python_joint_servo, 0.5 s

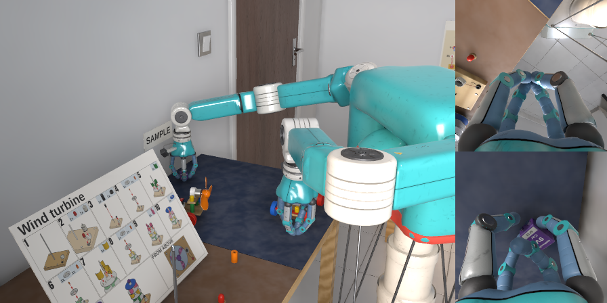R joints 56 53 -49 44 76 -81 88, 556 -515 22, 0 1 -100, -1 -100 -1, 0, tips 0 -28 123, 19 0 126, 0 -17 85, -17 0 126. L joints 87 44 -77 122 -89 85 -39, 343 104 157, 0 0 -100, -70 -72 -1, 3, tips 0 8 123, 7 0 122, 0 -8 123, -7 0 123. Torso joints 424. Base. Camera 601 961 689, -12 -92 -37, -99 14 -1
right.servo_j([0.981, 0.932, -0.862, 0.766, 1.332, -1.420, 1.542])
right.gripper.move(0.000)
right.move_thumb(0.000, -0.028, 0.123)
right.move_index(0.019, 0.000, 0.126)
right.move_middle(0.000, -0.017, 0.085)
right.move_ring(-0.017, 0.000, 0.126)
left.servo_j([1.525, 0.775, -1.339, 2.133, -1.554, 1.480, -0.677])
left.gripper.move(0.003)
left.move_thumb(0.000, 0.008, 0.123)
left.move_index(0.007, 0.000, 0.122)
left.move_middle(0.000, -0.008, 0.123)
left.move_ring(-0.007, 0.000, 0.123)
torso.move(0.424)
base.move(0.000, 0.000, 0.000)

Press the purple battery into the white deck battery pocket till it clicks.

right.servo_j([0.931, 1.074, -0.839, 1.094, 1.434, -1.465, 1.442])
right.move_thumb(0.000, -0.027, 0.123)
right.move_index(0.010, 0.000, 0.123)
right.move_ring(-0.009, 0.000, 0.123)
left.gripper.move(0.001)
left.move_thumb(0.000, 0.006, 0.121)
left.move_index(0.003, 0.000, 0.120)
left.move_middle(0.000, -0.004, 0.120)
left.move_ring(-0.002, 0.000, 0.121)
